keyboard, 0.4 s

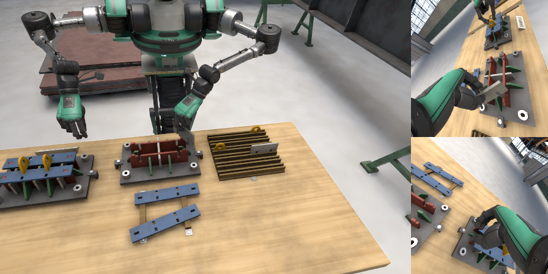R -410 599 649, 0 100 0, 20 0 -98, 17, tips 15 31 125, 24 63 125, 6 63 125, -10 41 66, -21 39 59. L -60 614 715, -2 100 -2, 74 3 67, 2, tips 15 -38 124, 23 -55 125, 6 -55 125, -10 -42 56, -22 -42 51. Base. Camera 794, 3 68 73, 100 -4 0

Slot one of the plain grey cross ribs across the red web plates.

L> a94 f1 s21 e17 x2
